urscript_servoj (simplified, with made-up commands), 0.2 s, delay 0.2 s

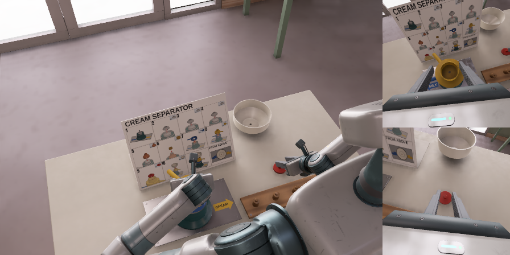R joints 59 46 -122 118 -5 -69 -66, 501 -252 861, 64 0 -77, 0 -100 0, 36. L joints 32 46 -63 138 18 -84 -120, 503 167 1027, 59 -17 -79, -27 -96 1, 82. Torso joints 918. Camera -117 435 2130, 58 -26 -77, -43 -90 -2
right: servoj([1.0300, 0.8052, -2.1322, 2.0631, -0.0946, -1.2103, -1.1584])
right: rq_move(184)
left: servoj([0.5536, 0.8089, -1.0908, 2.4163, 0.3068, -1.4688, -2.1009])
left: rq_move(91)
set_torso([0.918])

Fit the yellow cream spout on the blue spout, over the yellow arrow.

right: servoj([1.0304, 0.8060, -2.1323, 2.0644, -0.0947, -1.2109, -1.1587])
left: servoj([0.5946, 0.6374, -1.0273, 2.3817, 0.3810, -1.8516, -1.8874])
left: rq_move(71)
